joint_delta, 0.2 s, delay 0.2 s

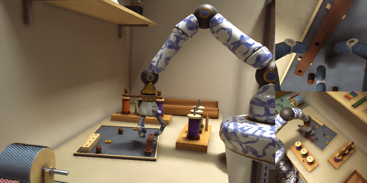R joints 13 44 18 105 -23 35 9, 521 2 834, 0 -1 -100, 99 16 0, 51, tips 0 -33 135, 29 16 134, -29 17 134. Torso joints 553. Base. Camera 258 1121 1189, 27 -95 -14, -96 -27 2

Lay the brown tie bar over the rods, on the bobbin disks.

R493515491502494482506501t500500501i500500500m500500500 B500500500
